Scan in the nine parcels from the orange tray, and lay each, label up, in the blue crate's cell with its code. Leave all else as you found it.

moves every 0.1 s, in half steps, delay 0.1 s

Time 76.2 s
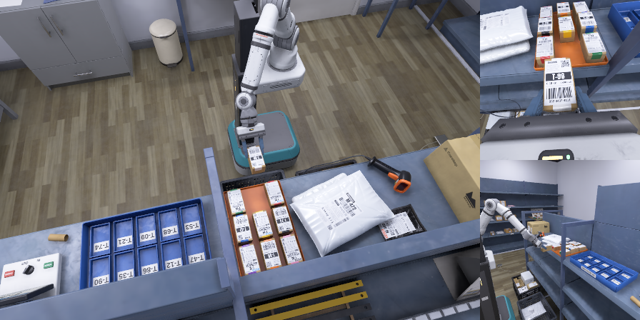C562 R514758398517570431403500477057e531651499

R503514532
hold
hold
hold
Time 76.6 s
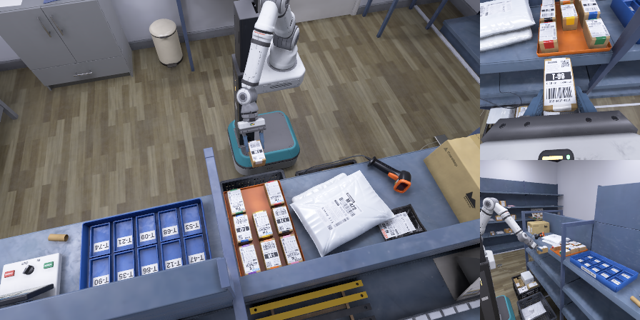C562 R515762406516571431403500477057e530649501

B499500500
B496500500
B493500500
B489500500
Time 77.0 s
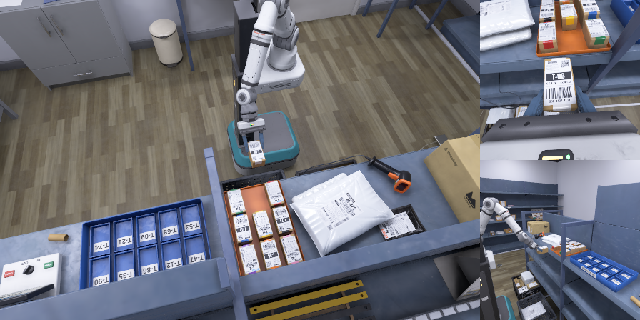C562 R514762405516571431403500477057e530649501

B484500500
B480500500
B477500501
B473500501
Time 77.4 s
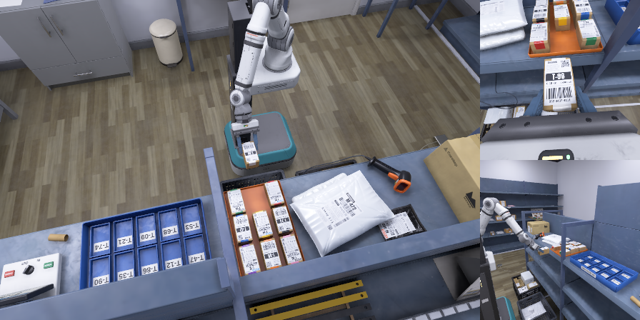C562 R507762404516571431403500477057e523649499

B470500501
B466500501
B463500501
B460500502
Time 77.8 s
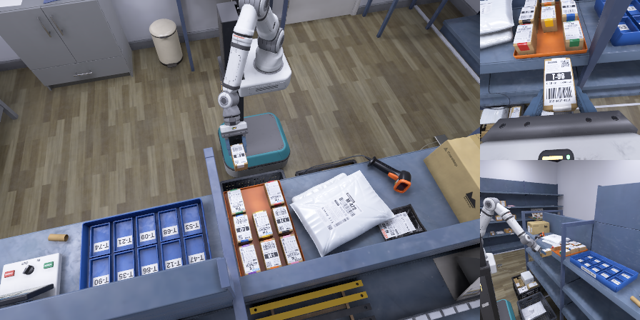C562 R494762401516571431403500477057e511649497

B458500502
B456500502
B454500502
B452500503
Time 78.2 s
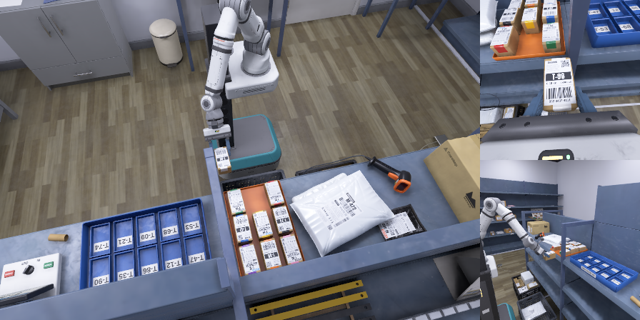C562 R476762396516571431403500477057e494649492

B451499503
B450499503
B449499502
B448499501
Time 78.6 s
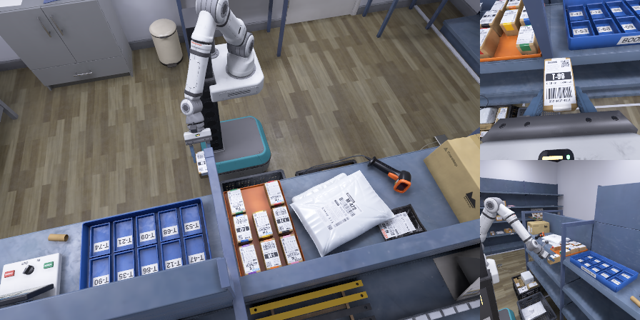C562 R456762392517571431403500476057e474649488

B449499501
B449499500
B450499499
B451499498
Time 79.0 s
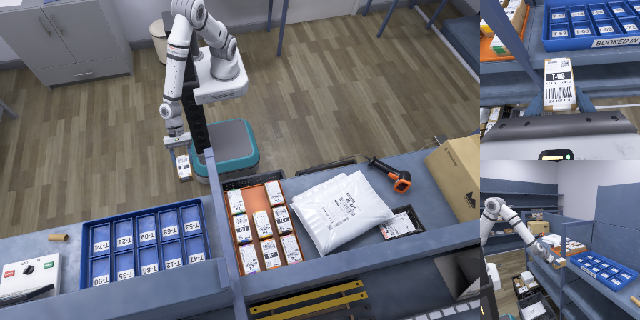C562 R436762386517571431403500476057e453649483

B452499498
B453499498
B456499498
B458499498
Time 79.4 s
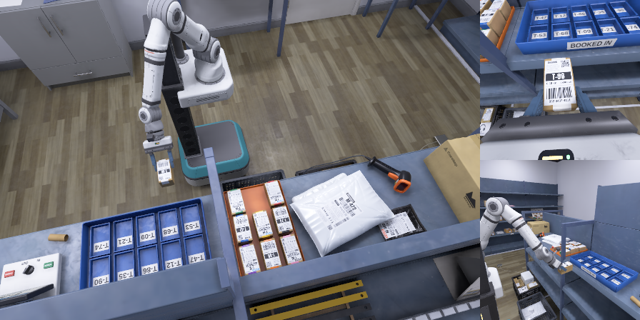C562 R416762381517571431403500475057e433649478

B460499498
B463499498
B467499499
B470499499
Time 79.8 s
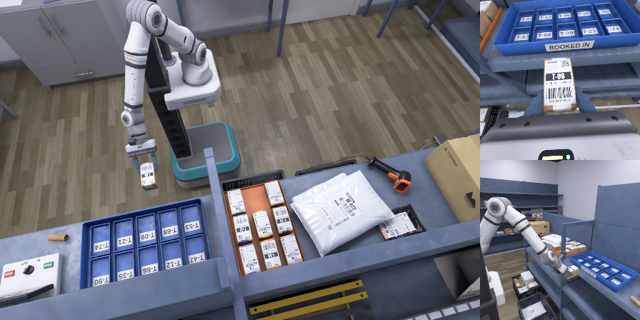C562 R401762377518571431403500475057e417649474

B473499498
B476499497
B480499497
B484499497
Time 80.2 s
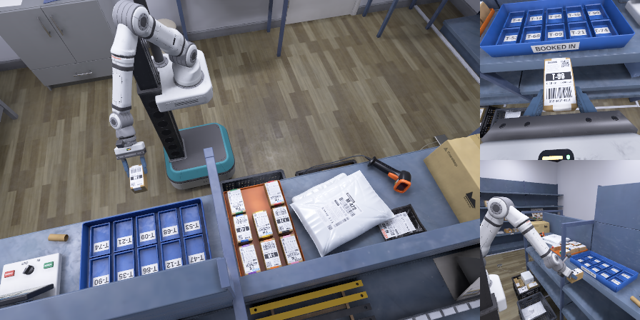C562 R390762375518571432403500475057e405649471

B488499497
B492499497
hold
hold
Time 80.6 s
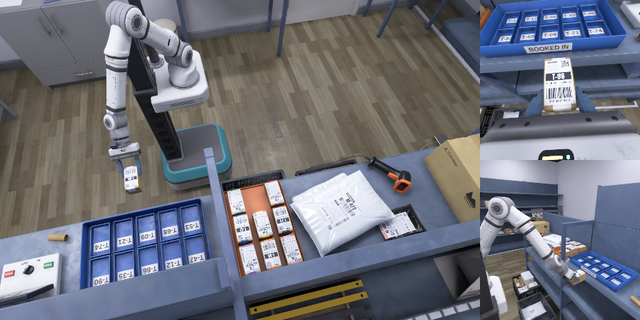C562 R386762374518571432403500475057e400649469

hold
B500500497
B500500486
B500500470
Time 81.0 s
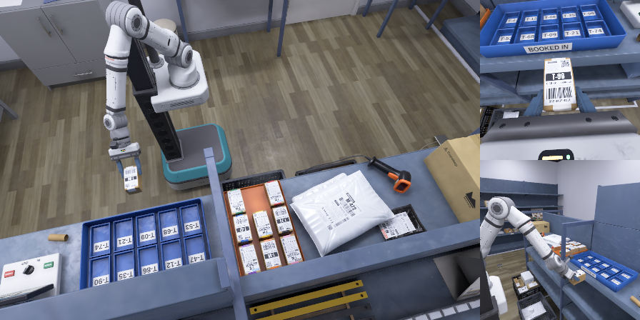C562 R386762374517571431403500475057e400649469

R498498500 B500500461
B500501464
hold
R502500500
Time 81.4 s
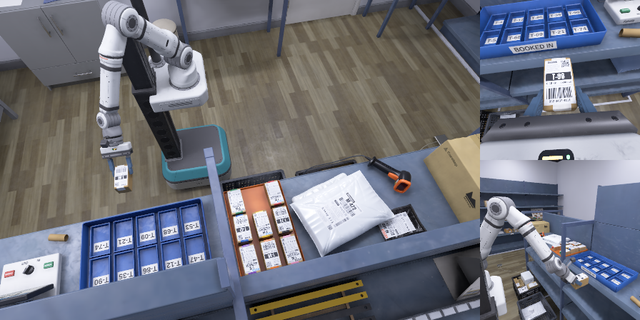C562 R375762375513571430402500482057e396649470

R504500499
hold
hold
hold
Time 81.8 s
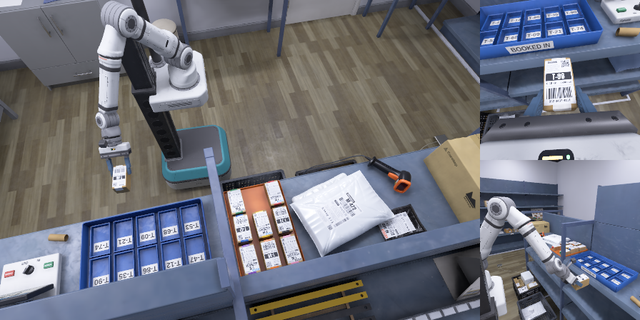C562 R374762375512571430401500483057e396649469

hold
R511488478 B500500500
R523478454
R535468431498498500500
